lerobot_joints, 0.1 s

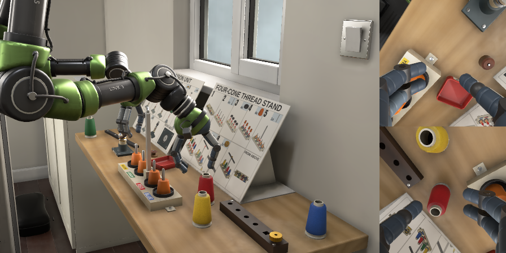R joints -24 -20 113 -37 -61 -121, 401 -147 128, 14 0 -99, -90 42 -12, 51, tips 0 -35 145, 12 34 147, -12 34 147. L joints -8 -31 120 -32 -64 -124, 316 240 121, 0 0 -100, 77 64 0, 42, tips 0 30 145, 12 -29 146, -12 -29 146. Torso joints 726. Base. Camera 28 -1095 513, 33 90 -27, 94 -34 1
{"right_j1.pos": -24.4, "right_j2.pos": -20.4, "right_j3.pos": 112.8, "right_j4.pos": -36.7, "right_j5.pos": -61.0, "right_j6.pos": -120.6, "right_grip.pos": 41, "right_thumb_x.pos": 0.0, "right_thumb_y.pos": -34.9, "right_thumb_z.pos": 145.3, "right_index_x.pos": 11.5, "right_index_y.pos": 33.7, "right_index_z.pos": 146.9, "right_middle_x.pos": -11.5, "right_middle_y.pos": 33.7, "right_middle_z.pos": 146.8, "left_j1.pos": -8.4, "left_j2.pos": -30.6, "left_j3.pos": 120.0, "left_j4.pos": -32.2, "left_j5.pos": -64.0, "left_j6.pos": -124.3, "left_grip.pos": 33, "left_thumb_x.pos": 0.0, "left_thumb_y.pos": 30.1, "left_thumb_z.pos": 145.4, "left_index_x.pos": 11.5, "left_index_y.pos": -29.0, "left_index_z.pos": 146.4, "left_middle_x.pos": -11.5, "left_middle_y.pos": -29.1, "left_middle_z.pos": 146.1, "t1.pos": 726.2, "forward.pos": 0.0, "left.pos": 0.0, "turn_left.pos": 0.0}

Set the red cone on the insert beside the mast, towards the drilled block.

{"right_j1.pos": -21.2, "right_j2.pos": -16.6, "right_j3.pos": 109.1, "right_j4.pos": -34.2, "right_j5.pos": -64.9, "right_j6.pos": -104.8, "right_grip.pos": 41, "right_thumb_x.pos": 0.0, "right_thumb_y.pos": -34.9, "right_thumb_z.pos": 145.3, "right_index_x.pos": 11.5, "right_index_y.pos": 33.6, "right_index_z.pos": 146.8, "right_middle_x.pos": -11.5, "right_middle_y.pos": 33.9, "right_middle_z.pos": 146.7, "left_j1.pos": -8.4, "left_j2.pos": -30.7, "left_j3.pos": 120.0, "left_j4.pos": -32.1, "left_j5.pos": -64.0, "left_j6.pos": -124.3, "left_grip.pos": 33, "left_thumb_x.pos": 0.0, "left_thumb_y.pos": 29.4, "left_thumb_z.pos": 145.3, "left_index_x.pos": 11.5, "left_index_y.pos": -29.1, "left_index_z.pos": 146.3, "left_middle_x.pos": -11.5, "left_middle_y.pos": -29.2, "left_middle_z.pos": 146.1, "t1.pos": 726.2, "forward.pos": 0.1, "left.pos": 0.0, "turn_left.pos": 0.0}
